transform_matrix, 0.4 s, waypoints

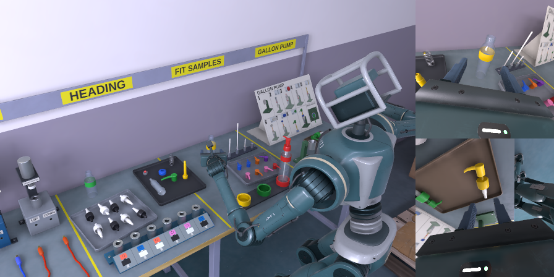R 227 -497 95, 13 30 -94, -94 34 -2, 40. L 617 68 125, 69 -68 -24, -70 -71 0, 76. Base. Camera -304 1161 1052, 56 -65 -51, -75 -66 0
right matrix: -0.313 -0.941 0.130 0.227 -0.892 0.338 0.301 -0.497 -0.327 -0.022 -0.945 0.095; gripper: 0.040
left matrix: 0.171 -0.700 0.693 0.617 -0.166 -0.714 -0.680 0.068 0.971 0.002 -0.238 0.125; gripper: 0.076
base: 0.000 0.000 0.000

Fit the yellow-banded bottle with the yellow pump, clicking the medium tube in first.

right matrix: -0.373 -0.917 0.139 0.213 -0.861 0.398 0.316 -0.527 -0.345 -0.002 -0.939 0.080
left matrix: 0.171 -0.700 0.693 0.618 -0.165 -0.714 -0.680 0.068 0.971 0.001 -0.238 0.126
